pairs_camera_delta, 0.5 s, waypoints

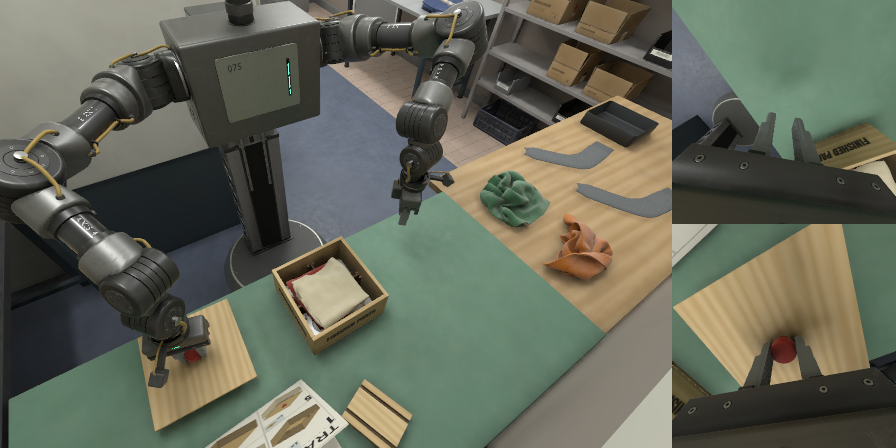R -311 281 709, -3 64 77, -95 21 -21, 31. L 183 -21 890, -4 63 77, -17 76 -63, 24. Base. Camera 1639, 4 -64 -77

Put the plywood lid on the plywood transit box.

R: position x=+145 y=-116 z=-17 rotation rx=+0.2 ry=-1.7 rz=-1.7 grip=-30 | L: position x=+1 y=+0 z=+1 rotation rx=-0.1 ry=+0.0 rz=+0.0 | base forward=+0 left=+0 turn_left=+0.0
